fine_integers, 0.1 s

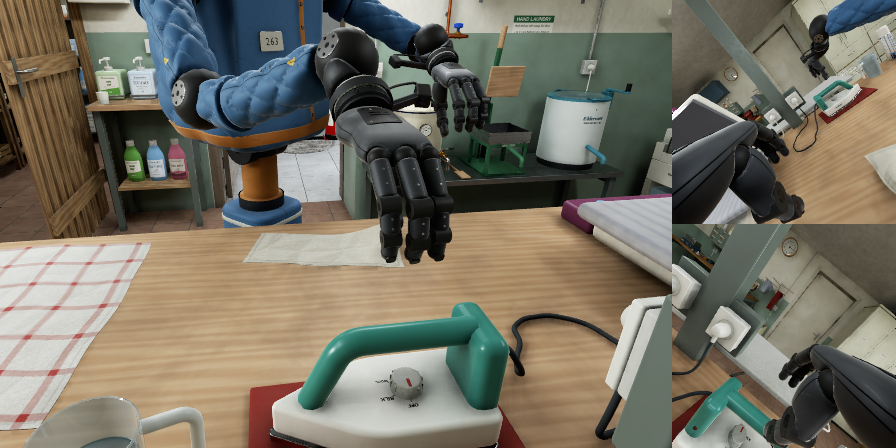R 691 -472 214, 26 -22 -94, 72 -61 34, 57, tips 16 10 123, 27 83 125, 6 84 124, -16 83 121. L 539 9 218, 26 -22 -94, -73 60 -34, 57, tips 17 -10 123, 27 -83 125, 6 -84 124, -16 -84 121. Camera 851 -808 399, -53 73 -42, 81 59 0
69103,-47165,21433,25552,11890,2147,5728,1649,969,12324,2689,8343,12475,560,8352,12422,-1586,8340,12064,53906,859,21834,-12619,26760,-4722,5684,1673,-1022,12350,2689,-8342,12452,560,-8370,12442,-1589,-8372,12086

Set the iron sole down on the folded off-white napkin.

70366,-47812,18200,25554,11887,2161,5781,1657,945,12322,2696,8359,12476,560,8415,12416,-1609,8390,12066,53927,865,21824,-12617,26764,-4720,5705,1684,-1015,12350,2697,-8362,12453,560,-8384,12443,-1602,-8420,12084
